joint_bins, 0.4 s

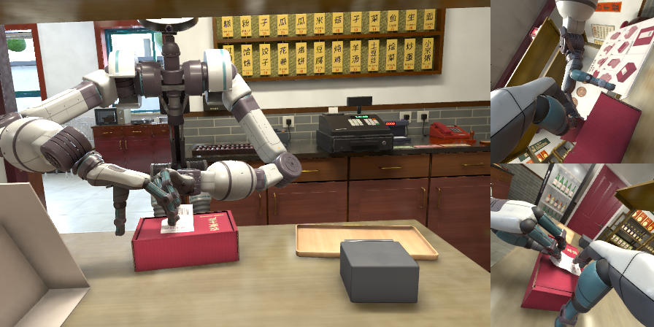R joints 81 44 -68 89 100 -47 -42, 772 -88 90, 8 23 -97, 33 91 25, 119, tips 21 -14 152, 30 130 154, 6 130 155. L joints 46 29 -61 112 -61 -52 58, 713 -22 108, 92 11 -37, -37 48 -79, 0, tips 21 -53 152, 30 -66 154, 6 -65 152. Torso joints 500. Base. Camera 1620 1 386, -96 18 -19, 19 98 -4

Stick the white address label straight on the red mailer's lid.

124 124 127 124 125 131 126 255 128 128 128 128 128 128 128 128 128 128 128 128 128 128 128 128 0 128 128 128 128 128 128 128 128 128 128 128 128 128
